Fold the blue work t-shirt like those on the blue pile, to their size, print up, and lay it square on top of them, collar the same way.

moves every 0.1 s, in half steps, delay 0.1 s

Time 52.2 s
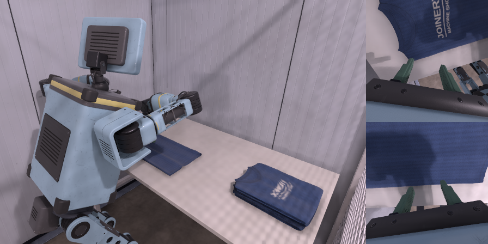C523 R455657543500600500585500447061e512582494 L384644602514599491536487408060e304593581

L532536515486474489500e518562509
L538546508480476492500e527566513
L549538508482478491500e535560516
L559542501481480494500e543560518
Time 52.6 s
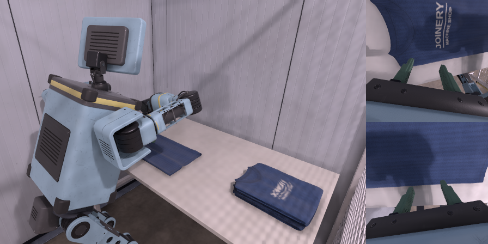C523 R455657543500600501585500447061e511581494 L390652605523596482551472419060e308607582

L569540498482484496500e554556522
L578538494483488497500e563548526
L583534491487490500500e570540527
L588526487487492502500e575532529
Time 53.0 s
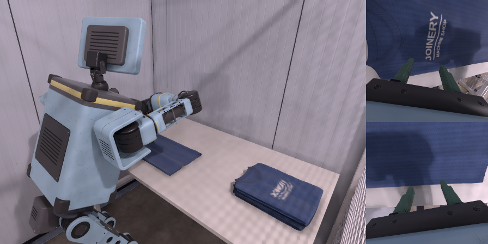C523 R455657543500600500585500447061e511581494 L405661605529592472560460430060e319619587

L590522483489494505500e583522530
L592518482493496508500e587512529
L590510483497498508500e590500526
L587506482501500511500e589492524
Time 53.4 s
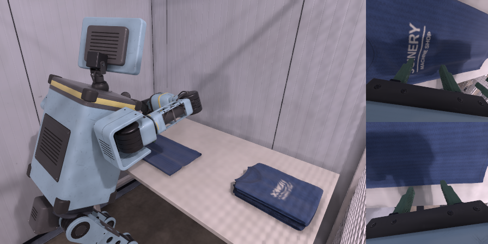C523 R455657543500600500585500447061e511581494 L424666602527590466564457436060e337624594

L583502482504500512500e590484521
L576500486509500513500e586476519
L570492491512500514500e582468514
L563490492514500513500e578464512
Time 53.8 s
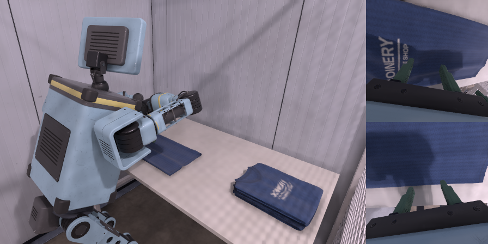C523 R455657543500600500585500447061e511581494 L442667598518593469568465435060e356621598

L556488496515500512500e571460506
L550486501517498511500e564458503
L543482505519498511500e559458501
L537484506518498509500e554458499
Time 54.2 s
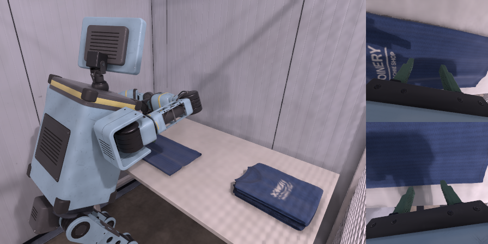C523 R455657543500600500585500447061e511581494 L454664597509597480571479433060e373613600

L531482509517498507500e546462497
L528482510515498508500e542466494
L521486510514498506500e531470495
L515486508513498504500e525474496
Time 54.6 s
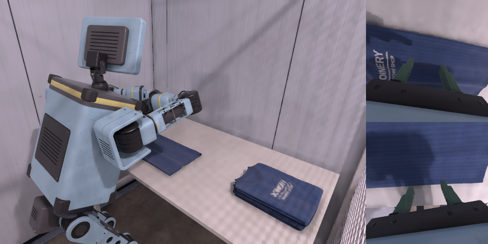C523 R455657543500600500585500447061e511581494 L461661599503600492573493432060e383605599

L513488507511498503500e518480495
L507494505e513488498
L504496503
hold
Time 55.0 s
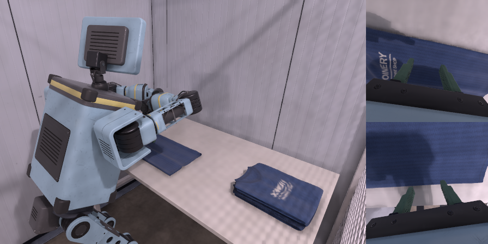C523 R455657543500600500585500447061e511581494 L464658600500600500574500433060e387600598

hold
hold
hold
R487502509500502500500 L503502501
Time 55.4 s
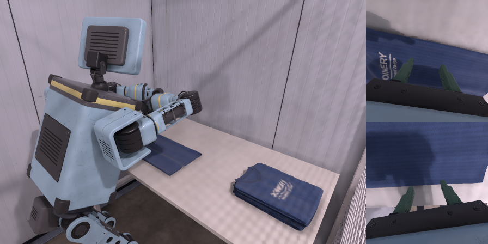C523 R455657543500600500585500447061e511581494 L464658600500600499574500433060e387600598

R472502521500504500500 L504502500
R458506533500506500500 L505506497
R449512540500510500500 L505512497503498501500
R445522542500510500500 L505518497
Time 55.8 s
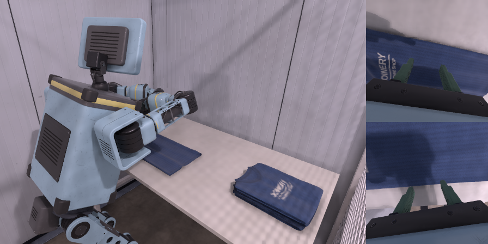C523 R448658548500600500583500444061e507582498 L465659600500600500574500433060e388600598

R449528540500512500500 L505524497
R452536538502512499500e446520535 L506532495
R457542534502512499500 L506538495
R466546526500508500500 L504542495
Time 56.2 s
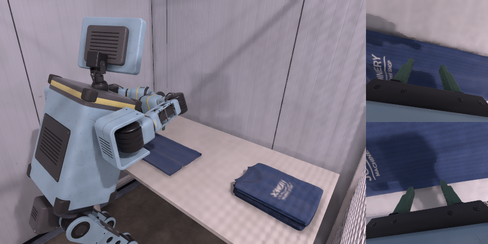C523 R437664556500600500577500437061e495587507 L467665599500600501575501433060e390603597

R477548516500506500500 L503548496
R486536512 L504538498
R492526506503504501500 L502526499
R496514502 L502512499
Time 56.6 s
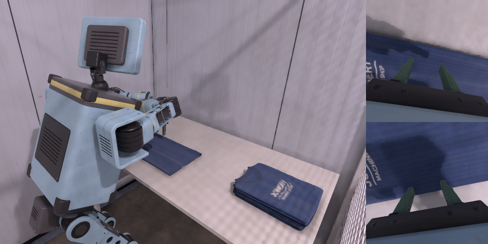C523 R432673560500600500575500434061e488594511 L467673599500600501575501433060e391608596

R500504500500500500500
hold
hold
R500520500 L500520500
R499538498 L501538502
